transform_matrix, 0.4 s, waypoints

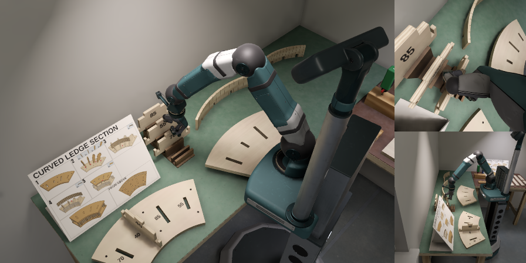R 541 112 125, 22 56 -80, -30 -74 -60, 0, tips 56 48 69, 20 35 72, 6 36 72. Base. Camera -184 860 1322, 41 -52 -75, -79 -61 0
matrix: 0.930 -0.296 0.219 0.541 -0.368 -0.743 0.559 0.112 -0.003 -0.600 -0.800 0.125; gripper: 0.000; thumb: 0.056 0.048 0.069; index: 0.020 0.035 0.072; middle: 0.006 0.036 0.072
base: 0.000 0.000 0.000

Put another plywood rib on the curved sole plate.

matrix: 0.930 -0.296 0.219 0.541 -0.368 -0.743 0.559 0.112 -0.003 -0.601 -0.800 0.091; thumb: 0.056 0.048 0.068; middle: 0.005 0.036 0.072
base: 0.000 0.000 -0.001
